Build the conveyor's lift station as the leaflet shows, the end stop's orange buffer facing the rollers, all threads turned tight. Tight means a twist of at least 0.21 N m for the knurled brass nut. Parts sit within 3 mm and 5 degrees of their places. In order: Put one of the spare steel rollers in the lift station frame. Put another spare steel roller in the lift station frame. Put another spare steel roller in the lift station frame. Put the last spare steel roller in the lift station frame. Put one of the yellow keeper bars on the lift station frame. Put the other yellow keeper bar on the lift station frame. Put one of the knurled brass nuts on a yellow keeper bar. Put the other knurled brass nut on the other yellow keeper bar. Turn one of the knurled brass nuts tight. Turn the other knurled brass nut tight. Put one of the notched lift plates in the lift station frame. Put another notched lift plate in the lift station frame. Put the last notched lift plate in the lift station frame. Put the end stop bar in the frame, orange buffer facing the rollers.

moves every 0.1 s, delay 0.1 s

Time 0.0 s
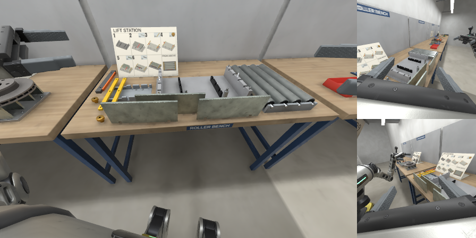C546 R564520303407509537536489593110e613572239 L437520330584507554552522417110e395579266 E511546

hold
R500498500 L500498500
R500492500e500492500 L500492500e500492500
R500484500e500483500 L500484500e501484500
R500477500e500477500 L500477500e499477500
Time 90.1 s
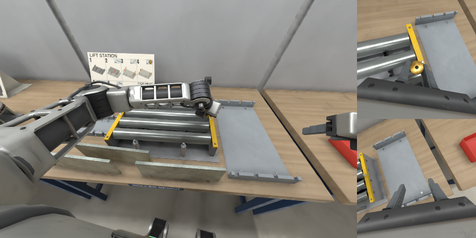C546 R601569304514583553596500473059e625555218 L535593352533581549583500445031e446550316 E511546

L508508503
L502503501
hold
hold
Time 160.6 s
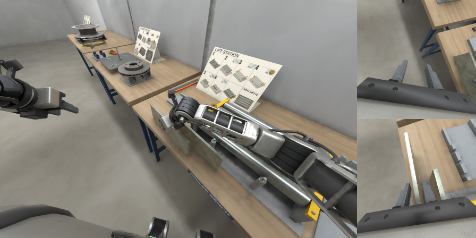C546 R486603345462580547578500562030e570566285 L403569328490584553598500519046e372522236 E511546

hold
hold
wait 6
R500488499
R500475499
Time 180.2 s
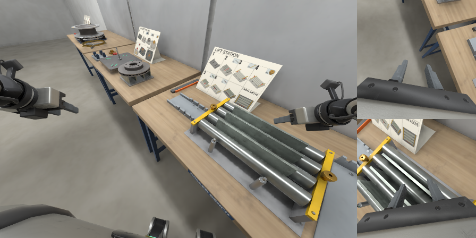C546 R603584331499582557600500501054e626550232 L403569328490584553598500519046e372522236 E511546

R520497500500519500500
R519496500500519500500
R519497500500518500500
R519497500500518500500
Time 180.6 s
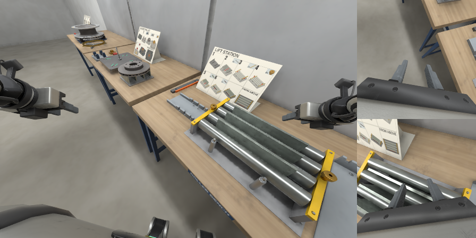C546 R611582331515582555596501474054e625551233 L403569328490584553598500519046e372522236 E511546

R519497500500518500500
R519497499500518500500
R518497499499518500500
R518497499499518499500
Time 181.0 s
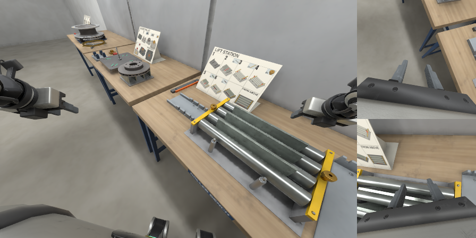C546 R619581330529582549586501449054e625552236 L403569328490584553598500519046e372522236 E511546

R519497499500518499500
R518498498500518500500
R517497498500517500500
R513498499500513500500
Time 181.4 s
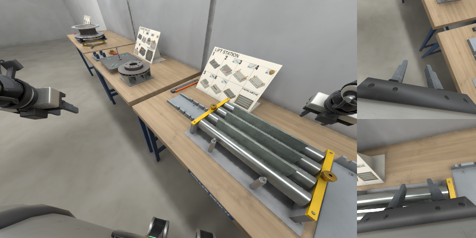C546 R627580330541582539569500428054e623553240 L403569328490584553598500519046e372522236 E511546

R509498499500509500500
R504499500500505499500
hold
R500500500500500500500
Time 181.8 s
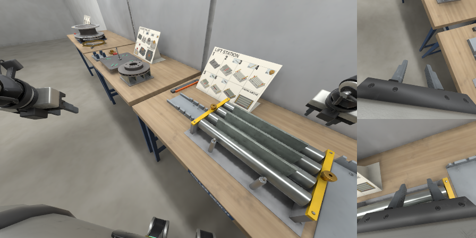C546 R630579330545582534560500420054e622554243 L403569328490584553598500519046e372522236 E511546

hold
hold
hold
B500500505
B500500513
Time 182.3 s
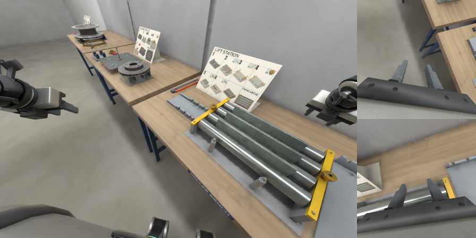C546 R630579330545582534560500420054e622554243 L403569328490584553598500519046e372522236 E511546

R500500500 B500500524
R499500501 L499500500 B500500533
L499500499 B500500542
B500500550
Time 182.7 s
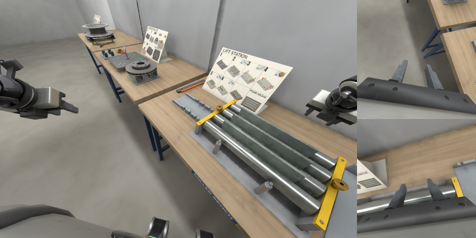C546 R630579330545582534560500420054e622554243 L403569328490584553598500519046e372522236 E511546

B500500558
L499500500 B500500565
R499500501 B500500571
B500500575
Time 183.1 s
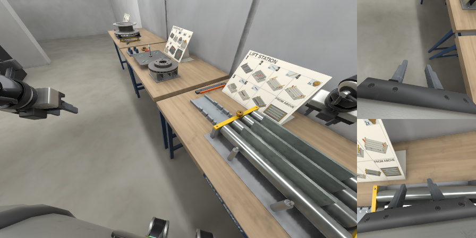C546 R630579330545582534560500420054e622554244 L403569328490584553598500519046e372522236 E511546

B500500578
L500500499 B500500581
B500500582
B500500582
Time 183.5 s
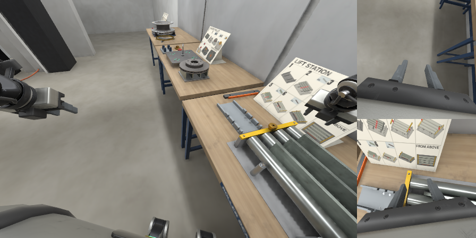C546 R630579330545582534560500420054e621554248 L402569328490584553598500519046e372522232 E511546

B500500580
B500500578
B500500574
B500500569
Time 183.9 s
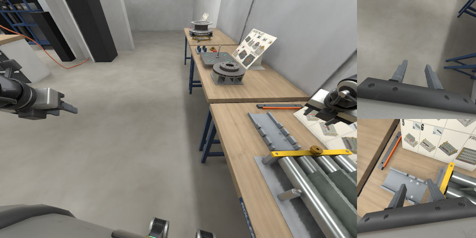C546 R630579330545582534560500420054e622554244 L403569327490584553598500519046e372522235 E511546

B500500564
L500500501 B500500557
B500500549
R501500499 B500500540
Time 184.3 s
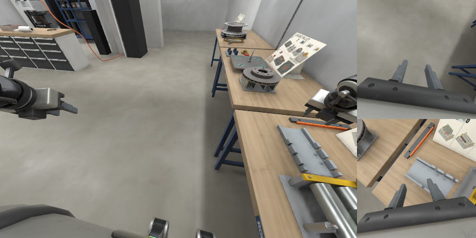C546 R630579330545582534560500420054e622554244 L403569327490584554598500519046e372522236 E511546

L501500500 B500500532
B500500522
B500500512
R501500499 L501500501 B502500502
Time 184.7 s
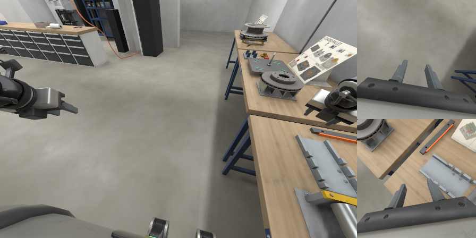C546 R630579330545582534560500420054e622554244 L403569328490584554598500519046e372522235 E511546

B509500494
B519500486
B531499479
R501502501 L501501502 B541499472
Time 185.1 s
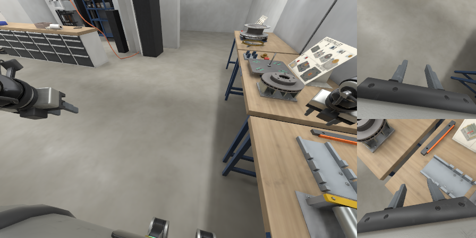C546 R630579330545582535560500420054e622554244 L403569328490584554598500519046e372522237 E511546

B549499467
R501501500 B556498462
B562497457
L501500501 B566497454
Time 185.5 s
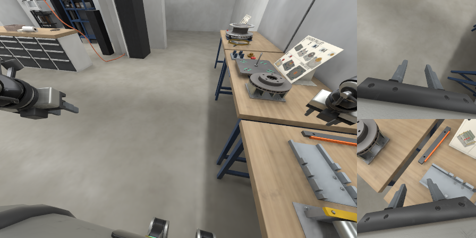C546 R631579329545582535560500420054e622553243 L403570328490584554598500519046e372522237 E511546

B568497453
B568497453
B566497454
B562498456
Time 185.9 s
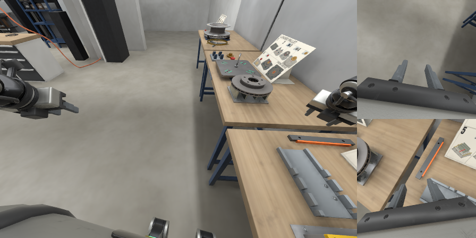C546 R631579329545582534560500420054e622553243 L403570328490584553598500519046e372522237 E511546

B557498460
B551498465
B543499470
B534499476
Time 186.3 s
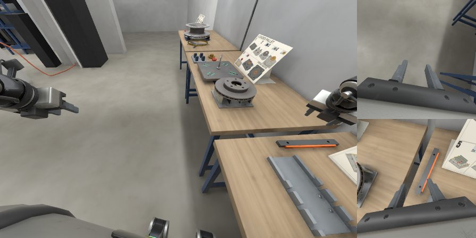C546 R631579329545582534560500420054e622553243 L403570328490584553598500519046e372522236 E511546

B523500484
R499499500 L499499498 B512500492
hold
hold
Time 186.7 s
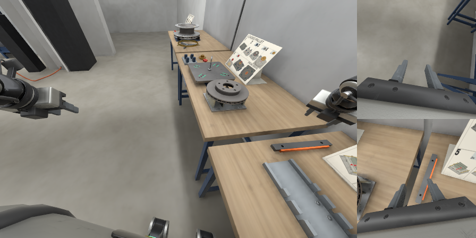C546 R630579329545582534560500420054e622553243 L403570328489584553598500519046e372522236 E511546

hold
R500500500
hold
hold
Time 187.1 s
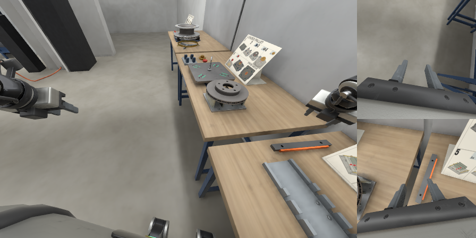C546 R630579330545582534560500420054e622554243 L403569328490584553598500519046e372522236 E511546

R502497500500502500500
R506497499500505500500
R511509499500510500500
R515523498500514500500
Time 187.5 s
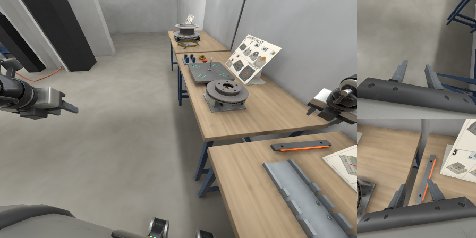C546 R632579329547582532556500417054e622553244 L403569328490584553598500519046e372522236 E511546

R517532498500516500500
R518533497500517500500
R517534497500517500500
R517534497500516500500e493508508
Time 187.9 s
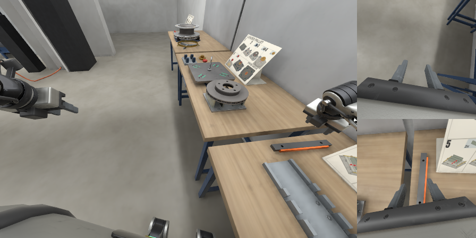C546 R640592328553583520535500406054e619558246 L403569328490584553598500519046e372522236 E511546

R517533497500516500500e494504510
R515530497500515500500e494503511
R510525498500510500500e495502508
R505520500501505500500e498500505
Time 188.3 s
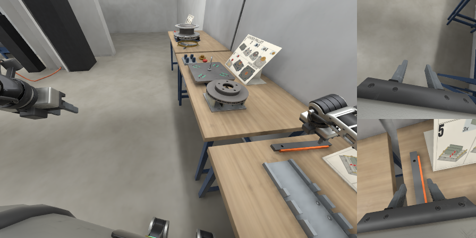C546 R646606327556583507513500401054e616560251 L403569328490584553598500519046e372522236 E511546

R502511500
hold
R500499500500500500500
hold
R500502500
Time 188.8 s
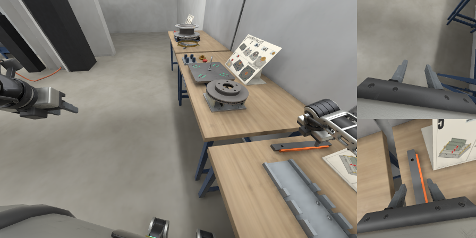C546 R647610327556583506510501400054e616560252 L403569328490584553598500519046e372522236 E511546

R500510500
R500520499
R500525499
R500525500
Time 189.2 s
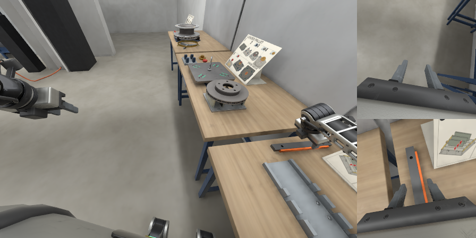C546 R647615327556583506510500400054e615562252 L403569328490584553598500519046e372522236 E511546

R500521500
R500516500e497502503
R500508500e500499502
hold
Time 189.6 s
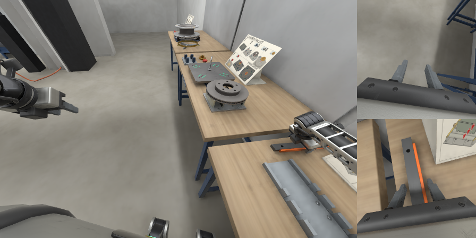C546 R647624327556583506510500400054e613564253 L403569328490584553598500519046e372522236 E511546

R500500500
hold
R500500500500500500460
R500500500500500500460
R500500500500500500460
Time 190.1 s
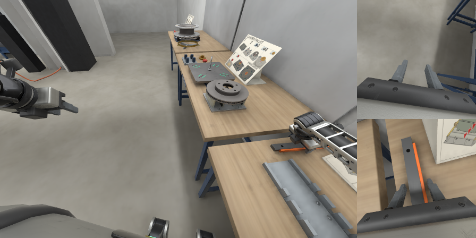C546 R647624327556583506510501400042e613564253 L403569328490584553598500519046e372522236 E511546

R500500500500500500490
R500500500500500500490
R500500500500500500490
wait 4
R500490499500499500500
R500480498500497500500
R501473495500491500500
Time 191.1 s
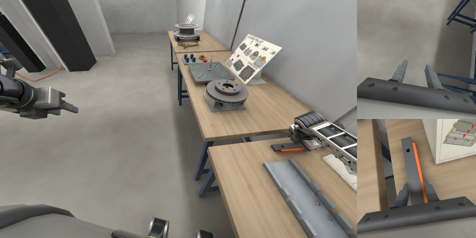C546 R647622326555583506511500401038e613563252 L403569328490584553598500519046e372522236 E511546

R499472491500485499500
R498477488500482499500
R498479488501482499500
R498480487501482499500
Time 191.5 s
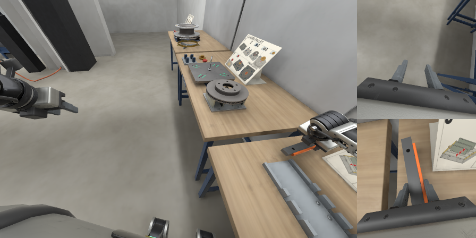C546 R646613322552583518533500406038e620558243 L403569328490584553598500519046e372522236 E511546

R498479487501481499500
R498480487500481500500
R497480488500482500500
R495480487500482499500
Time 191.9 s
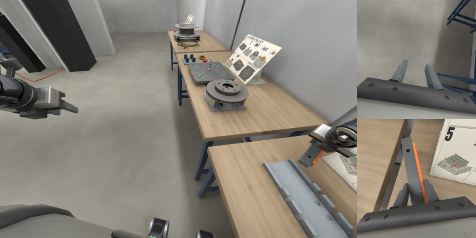C546 R646606317545583533559500419038e626549229 L403569328490584553598500519046e372522236 E511546

R493481486500482499500
R490481485501482499500
R487481485501482500500
R483480484500482500500
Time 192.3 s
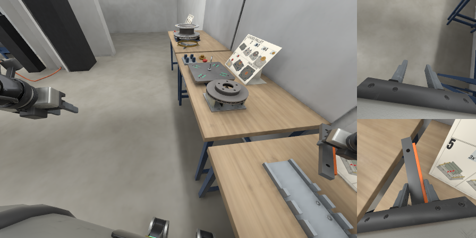C546 R642600311534583545579500439038e628538218 L403569328490584553598500519046e372522236 E511546

R480481484500482500500
R477481484500482499500
R475481483501482499500
R473481482501481500500
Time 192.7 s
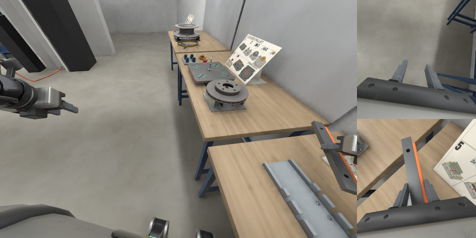C546 R633593304521583552593500463038e628526209 L403569328490584553598500519046e372522236 E511546

R473481482500481500500
R473481482500482500500
R473481482500482500500
R473482482501482500500
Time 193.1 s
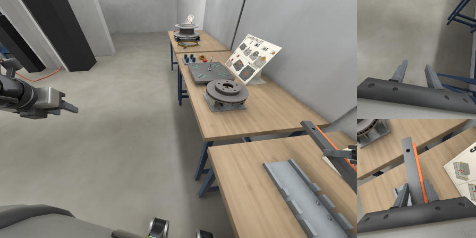C546 R622586297505583556600500490038e624513201 L403569328490584553598500519046e372522236 E511546

R475482483501483500500
R480486486500487500500
R486489491500491500500
R492494495
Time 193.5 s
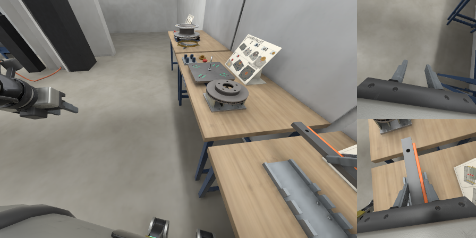C546 R612580290493583555599500513038e619505194 L403569328490584553598500519046e372522236 E511546

R498496499501499500500
hold
hold
B499500499
B495500493
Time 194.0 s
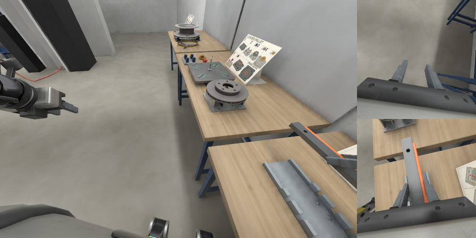C546 R611580290491583555599500516038e619505193 L403569328490584553598500519046e372522236 E511546

B488500481
R500496497 B480501466
L500499499 B473501453
B466502442
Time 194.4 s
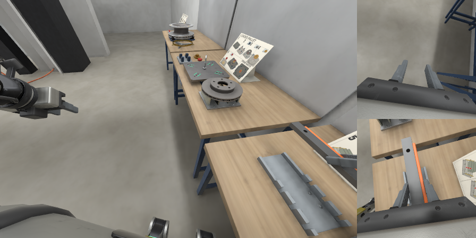C546 R611580290491583555599500516038e619505193 L403569328490584553598500519046e372522236 E511546

L500500500 B461502434
R500497498 L500500499 B458503428
L500500499 B457503425
B457503425
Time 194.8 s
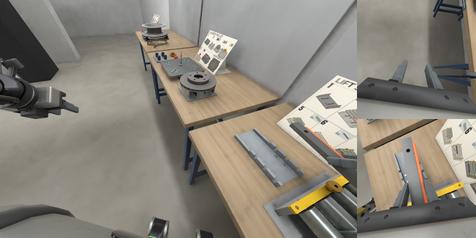C546 R611580289491583555599500516038e618504193 L403569328490584553598500519046e372522237 E511546

B459503428
B462502435
B467502443
B473501454
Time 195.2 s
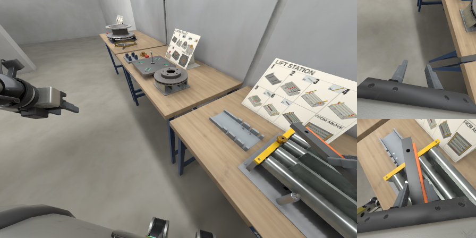C546 R611580289491583555599500516038e618504193 L403569328489584553598500519046e372522237 E511546

R498497501 B481501466
L498501500 B489500481
hold
R499497502
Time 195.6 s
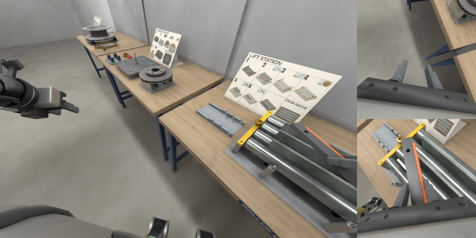C546 R611580289491583555599500516038e619504193 L403569328489584554598500519046e372522237 E511546

R499497501 L499500500
hold
hold
hold
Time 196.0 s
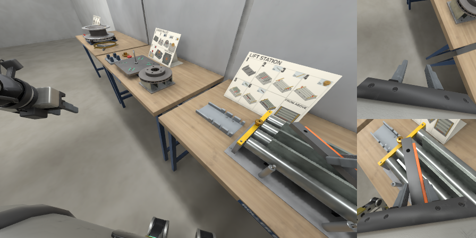C546 R611580290491583555599500516038e619505193 L403569328490584553598500519046e372522236 E511546

hold
E499500
E486499
E459496
E425492
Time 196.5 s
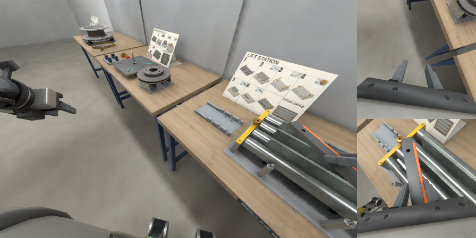C546 R609580293490583555598500518038e620505197 L400569325488584553598500522046e372522233 E510546

E397490
E383488
R500497499 E389489
E413491
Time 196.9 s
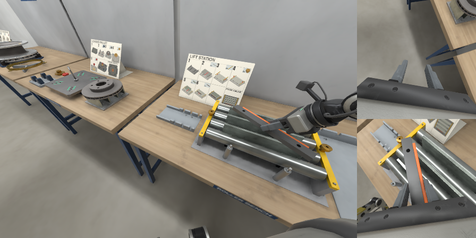C543 R574580331468583546582500557038e623505248 L370570276467584544580500560046e382523180 E486543

hold
hold
hold
hold
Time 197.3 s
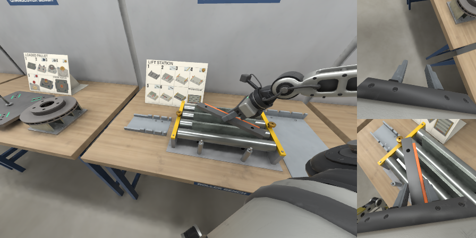C542 R549581346458583537567500575038e616506276 L363571244458584535564500577046e397524153 E472542

hold
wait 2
R497497488500496500500
R495497477500491500500
R493499466501487501500
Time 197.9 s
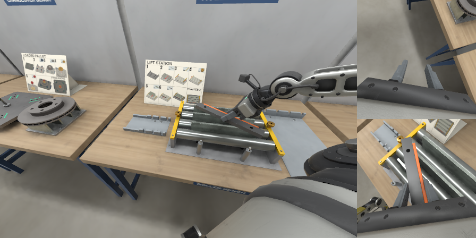C542 R548581344457583536565500576038e616505275 L363571243458584535564500577046e397524153 E472542

R494502463501483501500
R496509466500481500500
R499514476500481500500
R502521486500481500500
